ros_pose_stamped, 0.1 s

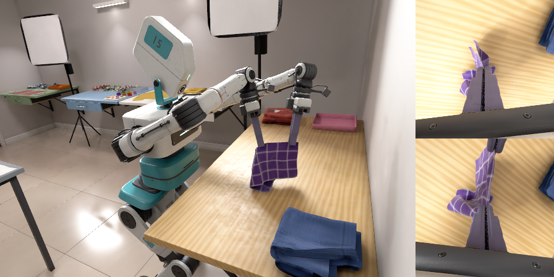R 457 44 963, 26 -8 -96, 40 -90 18, 2. L 564 91 965, -9 -24 -97, 39 -90 18, 2. Base. Camera 741 -829 1369, -47 80 -38, 87 48 -8
right_pose: {position: {x: 0.4566, y: 0.0443, z: 0.9634}, orientation: {x: 0.968, y: 0.214, z: 0.118, w: 0.067}}
right_gripper: {position: 0.0019}
left_pose: {position: {x: 0.5644, y: 0.0914, z: 0.9652}, orientation: {x: 0.973, y: 0.195, z: -0.067, w: 0.108}}
left_gripper: {position: 0.0020}
base: {forward: 0.0000, left: 0.0000, turn_left: 0.000}

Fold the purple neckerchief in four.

right_pose: {position: {x: 0.4611, y: 0.0330, z: 0.9772}, orientation: {x: 0.949, y: 0.270, z: 0.131, w: 0.094}}
right_gripper: {position: 0.0022}
left_pose: {position: {x: 0.5623, y: 0.0910, z: 0.9779}, orientation: {x: 0.956, y: 0.246, z: -0.054, w: 0.148}}
left_gripper: {position: 0.0023}
base: {forward: 0.0000, left: -0.0001, turn_left: 0.000}
